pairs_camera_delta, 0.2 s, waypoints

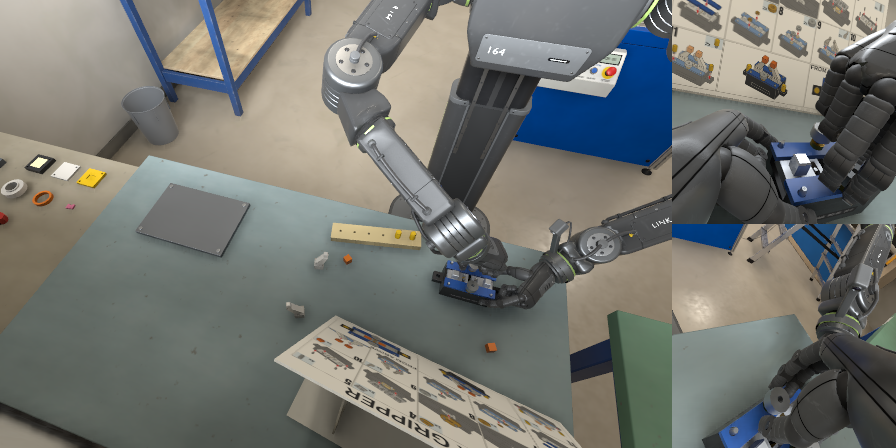R 269 80 676, 1 55 84, 99 -12 8, 25, tips 13 20 105, 20 58 106, 5 58 105, -8 34 55, -18 32 50. L 300 125 686, -80 8 60, 31 -80 51, 35, tips 12 -7 105, 12 -72 105, 5 -37 53, -8 -36 47, -18 -35 43. Base. Camera 677, -1 -54 -84

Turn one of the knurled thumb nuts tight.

R: position x=+1 y=-1 z=+0 rotation rx=-0.1 ry=-7.8 rz=-12.8 grip=-10 thumb thumb_x=+0 thumb_y=+5 thumb_z=+0 index index_x=+0 index_y=-6 index_z=+0 middle middle_x=+0 middle_y=-4 middle_z=+0 ring ring_x=+0 ring_y=+0 ring_z=+0 little little_x=+1 little_y=+0 little_z=-1 | L: position x=+0 y=+0 z=+0 rotation rx=-0.1 ry=+0.0 rz=-0.2 grip=-15 thumb thumb_x=+1 thumb_y=-17 thumb_z=-2 index index_x=+1 index_y=+17 index_z=-2 middle middle_x=+0 middle_y=+0 middle_z=+0 ring ring_x=-1 ring_y=+0 ring_z=+0 little little_x=+1 little_y=+0 little_z=+1 | base forward=+0 left=+0 turn_left=+0.0
